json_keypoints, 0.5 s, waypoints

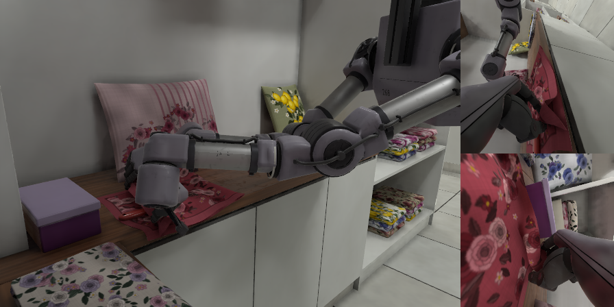R 775 -149 28, 55 -38 -75, 71 68 18, 7, tips 15 32 125, 22 65 126, 5 43 69, -12 42 61, -27 38 55. L 677 50 22, 45 -49 -75, 57 80 -18, 5, tips 15 -28 123, 21 -52 124, 5 -45 68, -12 -41 60, -27 -38 56. Base. Camera 592 778 376, -10 -96 -27, -99 11 1
{"right": {"points": [708.9, -103.5, 117.4, 765.0, -157.8, 25.3, 784.1, -139.6, 30.1], "thumb": [14.6, 31.9, 124.7], "index": [22.0, 64.7, 125.9], "middle": [5.0, 42.7, 68.6], "ring": [-11.6, 41.6, 60.6], "little": [-27.1, 37.7, 55.3]}, "left": {"points": [623.0, 108.7, 112.0, 684.4, 60.1, 20.2, 670.0, 40.0, 24.7], "thumb": [14.9, -28.3, 123.2], "index": [20.9, -52.3, 124.4], "middle": [5.0, -44.6, 68.5], "ring": [-11.6, -41.5, 60.0], "little": [-27.2, -37.9, 55.9]}, "base": [0.0, 0.0, 0.000]}

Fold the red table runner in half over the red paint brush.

{"right": {"points": [714.2, -99.3, 118.6, 762.7, -160.7, 24.5, 797.0, -127.9, 33.2], "thumb": [15.2, 16.2, 124.5], "index": [23.4, 76.7, 125.7], "middle": [5.0, 43.3, 73.9], "ring": [-11.6, 40.3, 65.8], "little": [-27.2, 37.5, 59.1]}, "left": {"points": [627.4, 114.6, 111.2, 692.6, 71.4, 18.2, 670.6, 40.7, 25.0], "thumb": [15.2, -22.8, 124.9], "index": [23.0, -69.8, 125.9], "middle": [5.0, -43.2, 73.8], "ring": [-11.5, -40.2, 66.1], "little": [-27.3, -37.5, 59.5]}, "base": [-0.1, -0.1, 0.000]}
